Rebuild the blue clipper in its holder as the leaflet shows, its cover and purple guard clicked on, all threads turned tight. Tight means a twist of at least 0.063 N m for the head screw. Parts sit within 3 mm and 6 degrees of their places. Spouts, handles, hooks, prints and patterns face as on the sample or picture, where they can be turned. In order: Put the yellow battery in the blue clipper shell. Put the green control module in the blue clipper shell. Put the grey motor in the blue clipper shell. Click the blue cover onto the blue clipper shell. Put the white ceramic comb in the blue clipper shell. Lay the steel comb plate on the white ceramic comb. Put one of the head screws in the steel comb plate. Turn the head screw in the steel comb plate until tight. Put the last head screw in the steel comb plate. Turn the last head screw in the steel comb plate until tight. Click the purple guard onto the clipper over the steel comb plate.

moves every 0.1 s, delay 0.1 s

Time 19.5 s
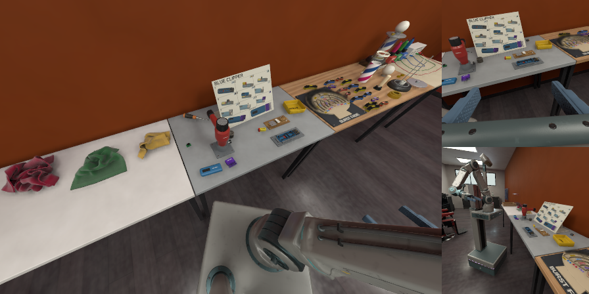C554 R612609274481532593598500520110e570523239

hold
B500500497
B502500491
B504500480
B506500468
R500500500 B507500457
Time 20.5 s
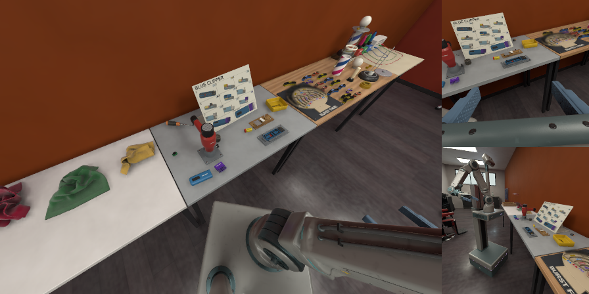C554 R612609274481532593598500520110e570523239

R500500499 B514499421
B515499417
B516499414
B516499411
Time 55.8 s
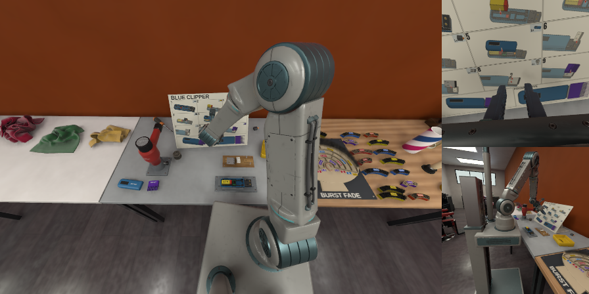C554 R490642382497569572600500505027e530530306

R554475516490474497500
R555477515491474497500
R555482515492474496500
R554486516492473496519
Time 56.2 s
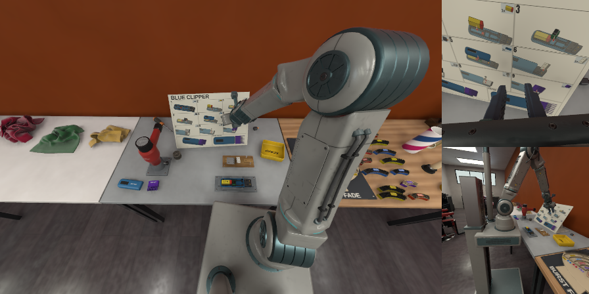C554 R511633389477578558592500538027e546524297

R553493518493473496500
R552500519494473496500
R549510520495473496500
R544518522496472496500
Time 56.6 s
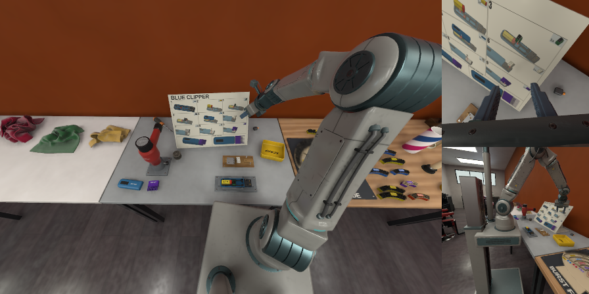C554 R532629396463585539572500569046e559528302

R537527523497472496500
R532533523498473496500
R525537522499473496500
R520540521499473496500
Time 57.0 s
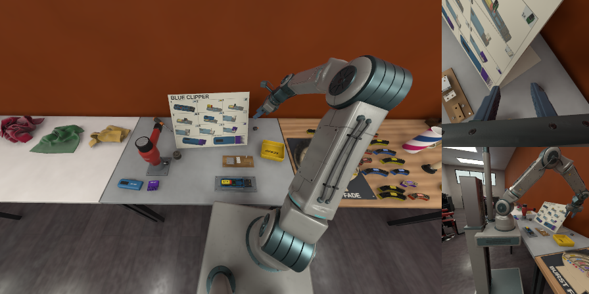C554 R547638405456588519540500592046e571543318

R515542520499472496500
R512542519500473496500
R509540517500474497500
R508536515500477498500
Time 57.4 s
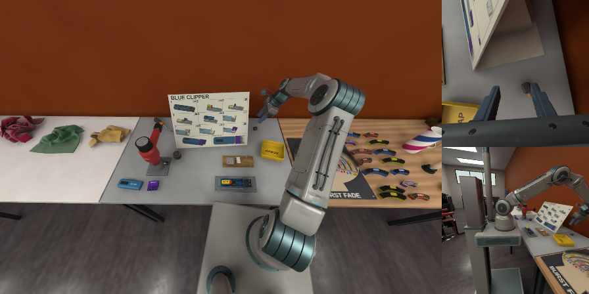C554 R554654413457590501503500600046e575563334

R505528512500482498500
R504518508501488499500
R501508503501494499500
hold
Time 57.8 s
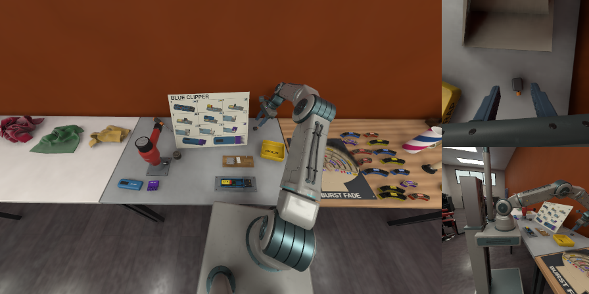C554 R556666418460591490476500597046e574580343

hold
hold
hold
R498506500
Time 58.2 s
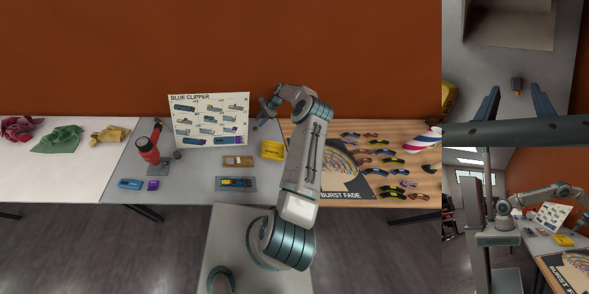C554 R557667419461591490475500597046e574581343

R496512500
R493520500500501500500
R493522500
R494521499
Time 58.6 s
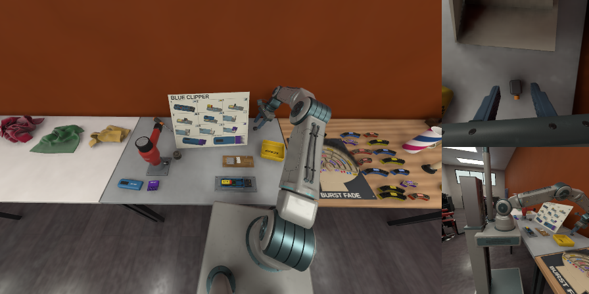C554 R555672419461591490476500597046e573583344

R496516499
R498509499
hold
hold
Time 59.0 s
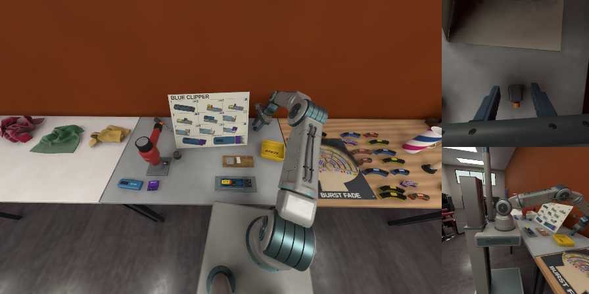C554 R553678418461591490476500597046e573586345

R500500500500500500460
R500499500500500500460
R500500500500500500460
R500500500500500500478
R500500500
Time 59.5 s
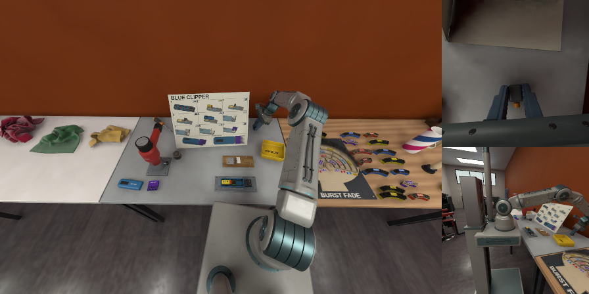C554 R553678418461591490476500597021e573586345

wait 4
R500492498
R500484494e505485493
R499473483
R497466472
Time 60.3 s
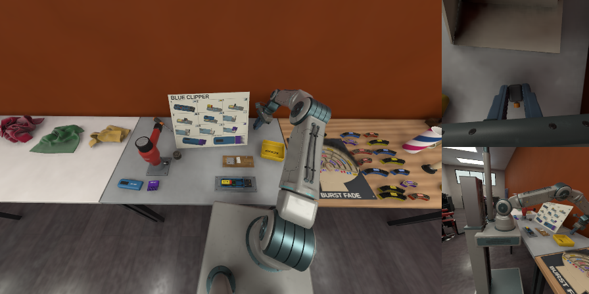C554 R553674417461591490476500597021e573583344

R496458463
R495455459
R496454458
R496454458
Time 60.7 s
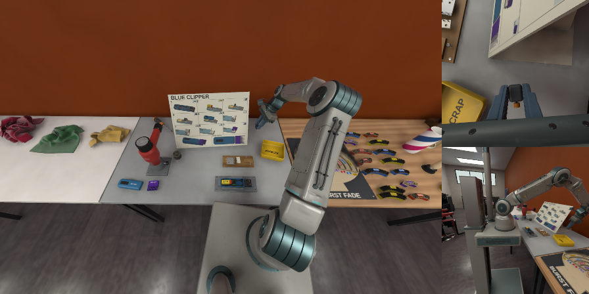C554 R552658402461592491476500597021e576563333

R496456460
R496461464
R497470473e498475473
R498480482
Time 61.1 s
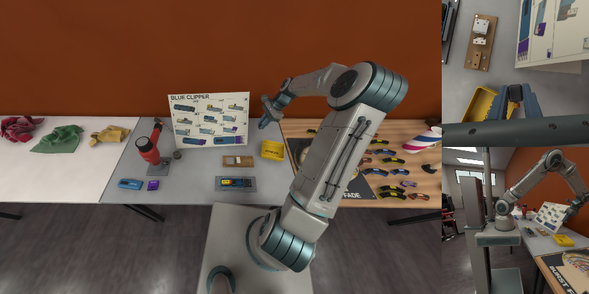C554 R550641387461592491476500597021e574544318

R500490491
hold
hold
R500500501
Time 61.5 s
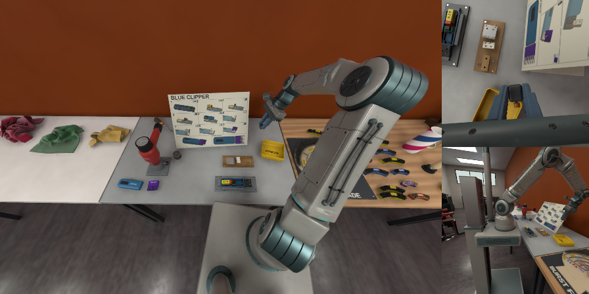C554 R550638383461591490476500597021e574540313

hold
B496500500
B485500500
B469500500
B453500500
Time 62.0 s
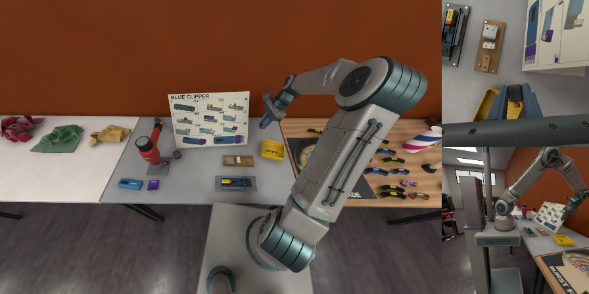C554 R550638383461591490476500597021e573540312

B443500501
B439500501
B441500501
B449500500
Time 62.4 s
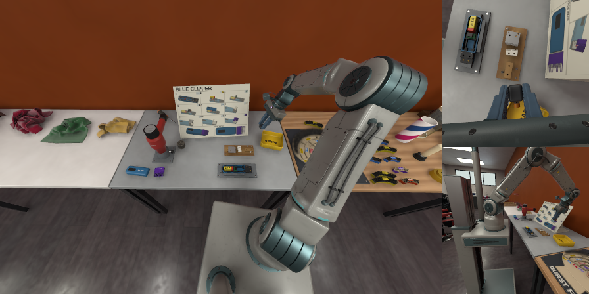C554 R550638384461591490476500597021e574540313

B463500500
B480500500
hold
R500501502
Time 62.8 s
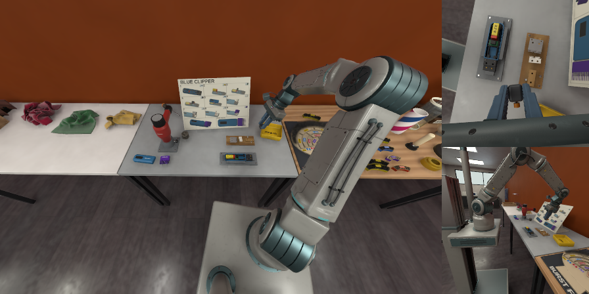C554 R550637384461592491476500597021e574540314

hold
hold
hold
hold
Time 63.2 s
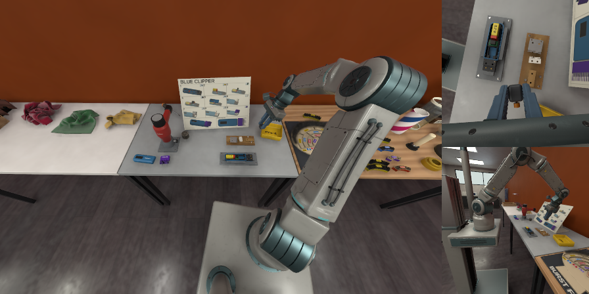C554 R550638384461591490476500597021e574540313

R495506496500501500500
R489514490500503500500
R481526482500506500500
R476535475500508500500
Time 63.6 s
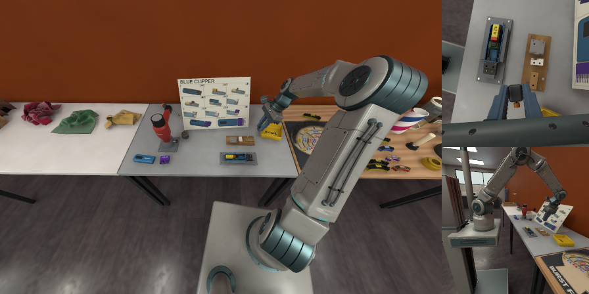C554 R547641381461591491479500598021e573540313

R470541469500509501500
R467543466500509501500
R465541467500510500500
R465536470500509500500
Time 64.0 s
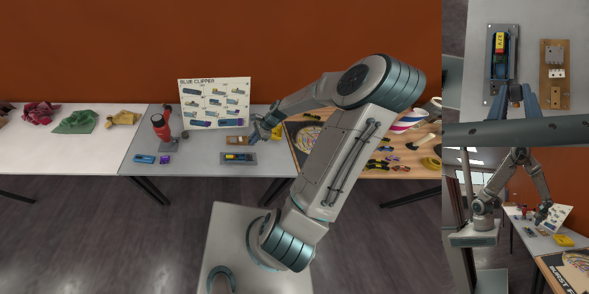C554 R536658369459591496491500600021e571539313

R472526478500507500500
R481518485499505500500
R491509493
hold
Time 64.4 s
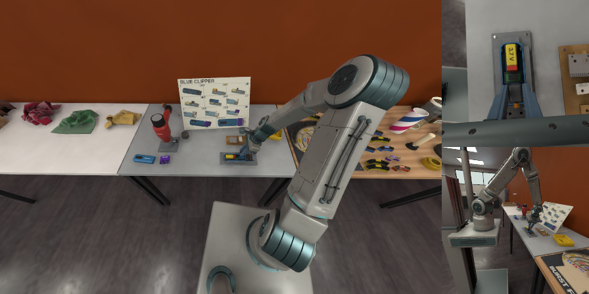C554 R526668360460591499500501600021e569540316

hold
hold
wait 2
R500502500
R500504500
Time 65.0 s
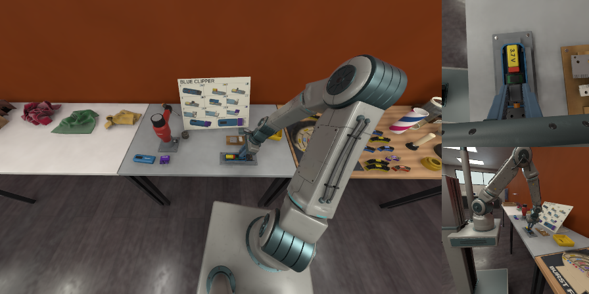C554 R525668360460591499500501600021e569541317

R501506499501500500500
R501506499
R501506499
R500506499
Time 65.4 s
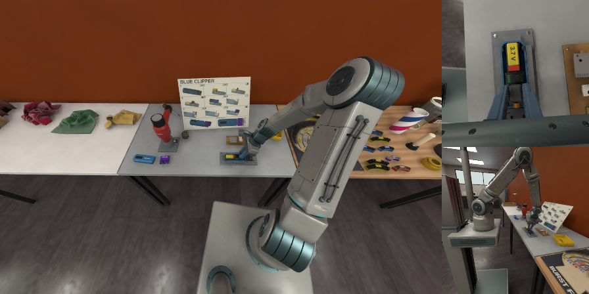C554 R526670360459591500501500600021e570542318

R500506500
R500506499
R500506500
R500506500
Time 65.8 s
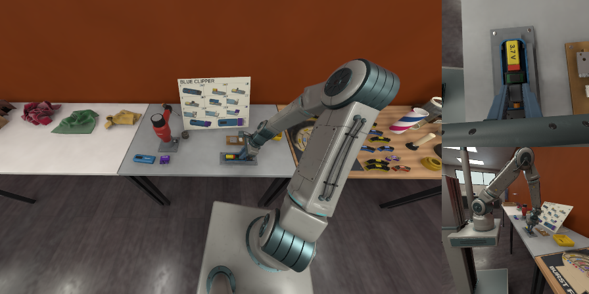C554 R526673359460591500500500600021e570544319

R500506500
R500506500
R500506500
R500505500
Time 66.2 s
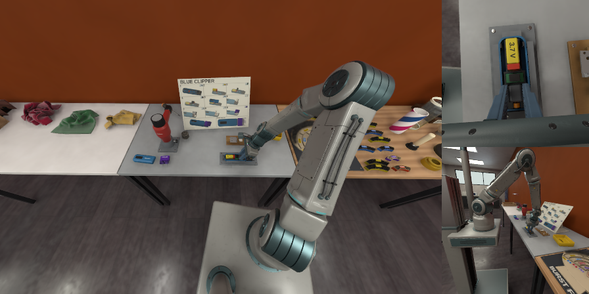C554 R526675360460591500500500600021e571545321

R500500500
hold
hold
hold
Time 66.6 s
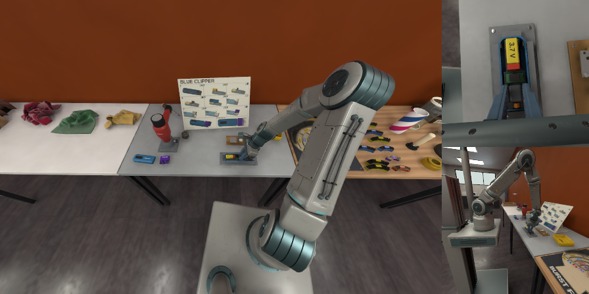C554 R526675360460591500500501600021e571545321

hold
hold
R500500500500500500512
hold
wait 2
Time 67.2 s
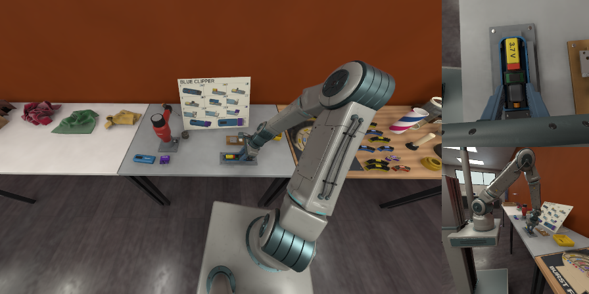C554 R526675360460591500500501600033e571545321

hold
R497495500501501501500
R491488500
R474485500500501502500
R455487500500501503500
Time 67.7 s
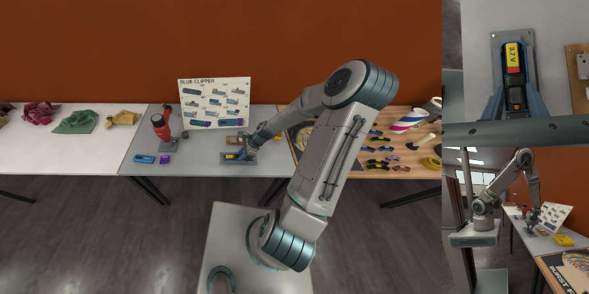C554 R523672360459591501502500600033e570544319

R441489500500502503500
R436489499500503504500
R433489498500503504500
R433491498500502505500
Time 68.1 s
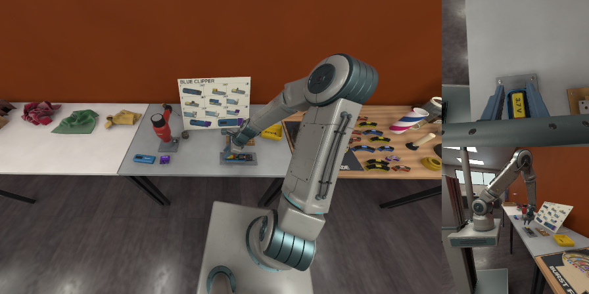C554 R501667359455589502505500600033e560542321

R433492497501502505500
R433493496501502505500
R433494494501502504500
R433496493500502504500
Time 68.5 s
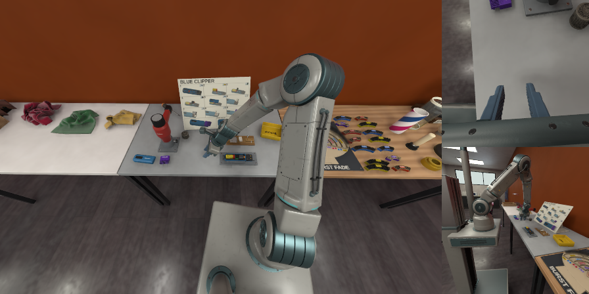C554 R474665358450586504507500600033e547543324

R433497493500502505500
R434497492501502505537
R434498491501501505500
R434499490501501505500
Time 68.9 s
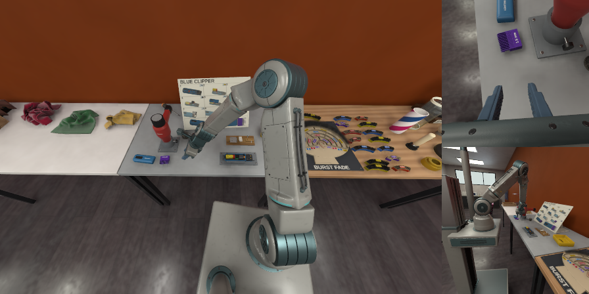C554 R447663354445583505510500600054e532546327

R434501491500501505500
R434501491501502505500
R434501493501502505500
R434502494501501505500
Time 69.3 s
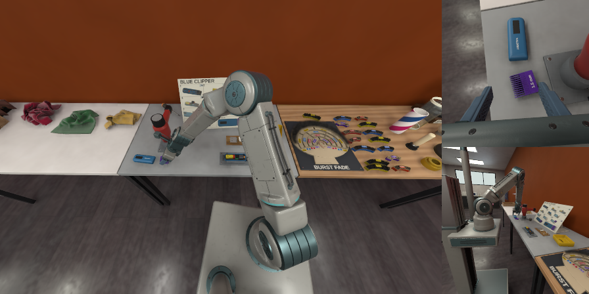C554 R421664351440580507512500599070e515552328

R435503500501501505500
R436505506501501505500
R442506516501501505500
R449507523501500505500e467535500
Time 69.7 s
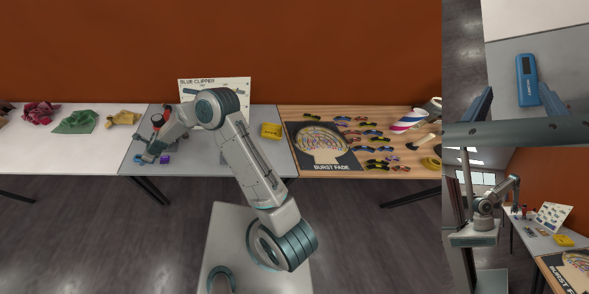C554 R395666351435576508513500599070e497560325

R464506525501500504500
R478504521501500503500
R491501513
hold
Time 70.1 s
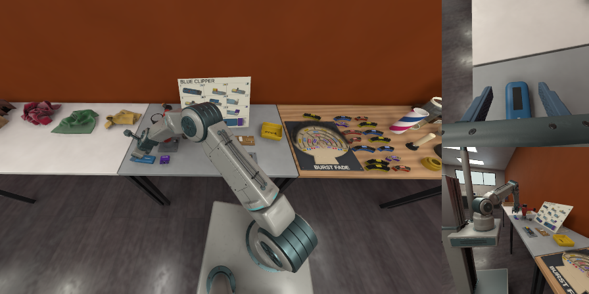C554 R381668359431572509513500599070e486572325

hold
hold
hold
R502506499
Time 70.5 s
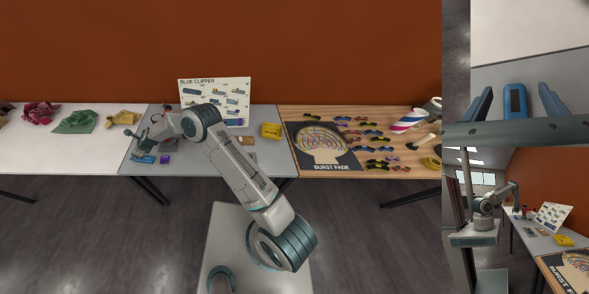C554 R381668360431572509513500599070e486573325

R504513498
R505521498
R504523498
R503522498
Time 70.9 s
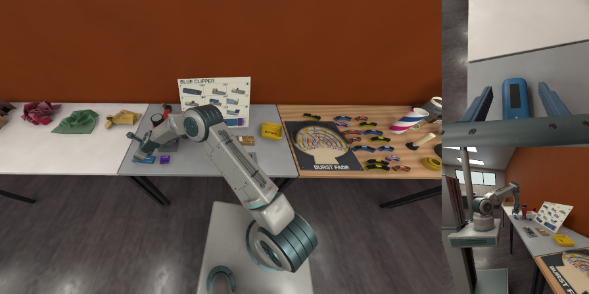C554 R382673359431572509513500599070e486576327

R501516499
R500508500
R501503500
hold
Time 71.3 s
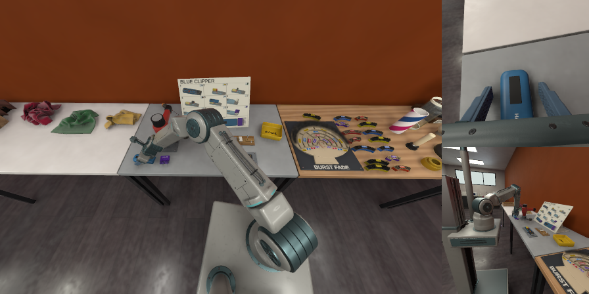C554 R383679359431572509513500599070e487581330

R501500500500500500460
R500500500500500500460
R500500500500500500460
R500499500500500500490
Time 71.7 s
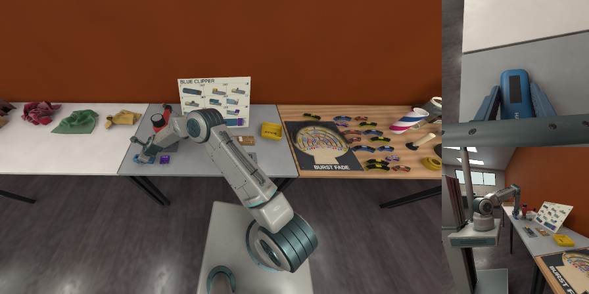C554 R383679359431572509513500599045e487581330

R500499500500500500490
R500499500500500500490
R500500500
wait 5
R503493497
R509485493500500499500
R523478485499499498500
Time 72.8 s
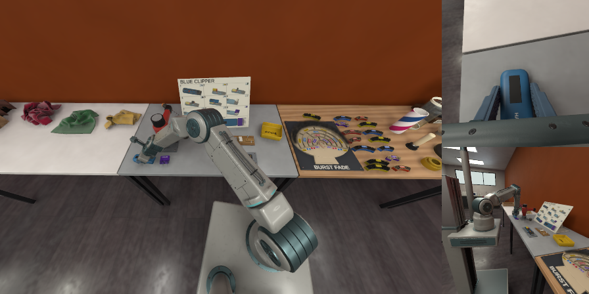C554 R383679358431572509513500599045e487580330

R537476478499498496500
R551475479499498495500
R559475484499498495500
R564477492499498496500
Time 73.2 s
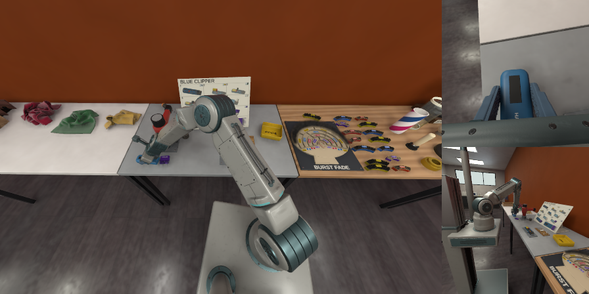C554 R396669352434575507511500599045e497566329

R566480497499497496500
R566483502
R566485505500498497500
R568487508500498498500
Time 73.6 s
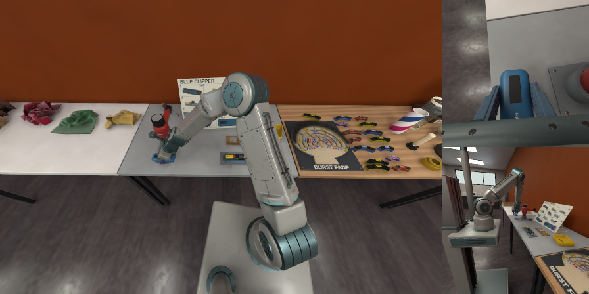C554 R421661350438578505509500600045e517552329

R568489509499497498500
R568491511
R567493512500498499500e555491494
R567496512500498500500e556496494
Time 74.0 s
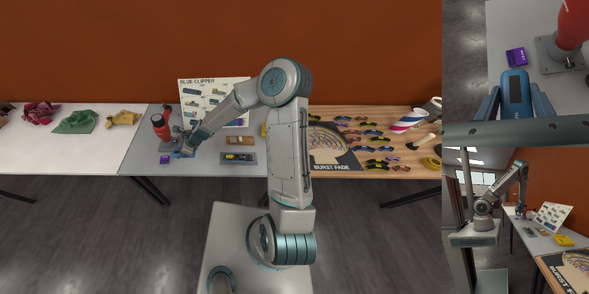C554 R448656354439579503506500600045e538545327

R567498511
R567501511500499501500
R567503509500499502500
R567507508500498503500
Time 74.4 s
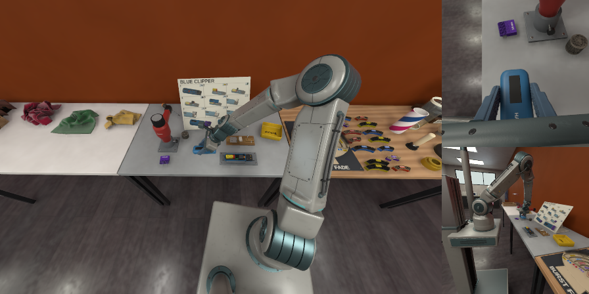C554 R474655358439579502504500600045e559544323

R567511506500498503500
R565515504500499503500
R564519500500499503500
R560521498500499504500e547523489
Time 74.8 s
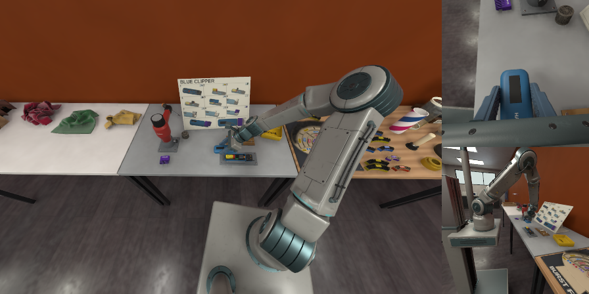C554 R501659361435576501502500600045e580548319

R554522496500499504500e544524489
R541518496500500503500
R527512497500500502500
R513506498
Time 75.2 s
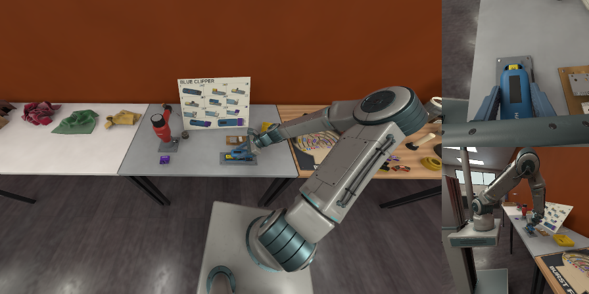C554 R522667360431572501501500600045e596557314

hold
hold
hold
hold
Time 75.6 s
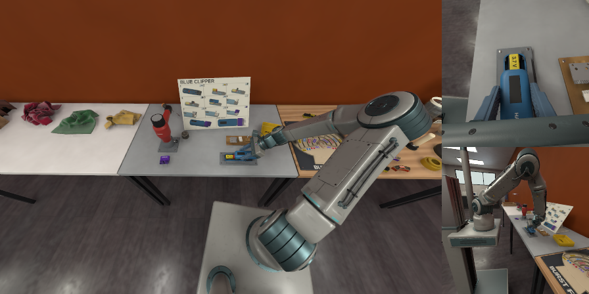C554 R525669359430572501501500600045e599558314

hold
R492500501
R483500501
R474500501
R471500500
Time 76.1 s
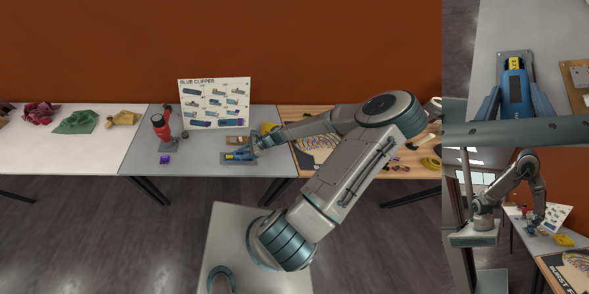C554 R522669360431572501501500600045e597558315

R474503500
R481506500
R491505501
hold
